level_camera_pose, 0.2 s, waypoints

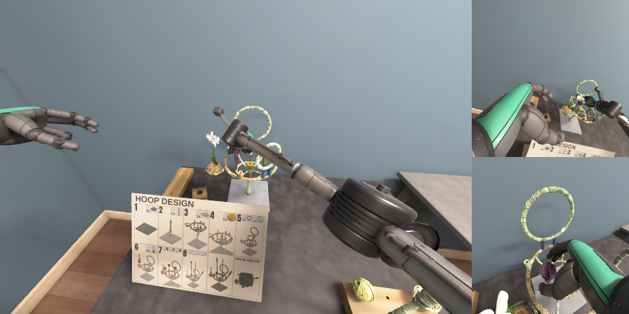R 0 375 581, -34 84 42, 75 -2 66, 53, tips 15 13 124, 24 81 125, 7 81 125, -10 40 66, -21 39 59. L -339 173 328, 82 53 20, 24 0 -97, 76, tips 15 -1 124, 24 -92 125, 6 -93 125, -10 -40 66, -21 -39 60. Base. Head 6 32. Camera 657, 0 58 81, 100 1 0
R500594395466584542575498566053t500500500i500500500m500500500r500500500l500500500 L415543332582553520524500403076t500500500i500500500m500500500r500500500l500500500 B500500500 E500500

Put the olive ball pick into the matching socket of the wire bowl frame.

hold
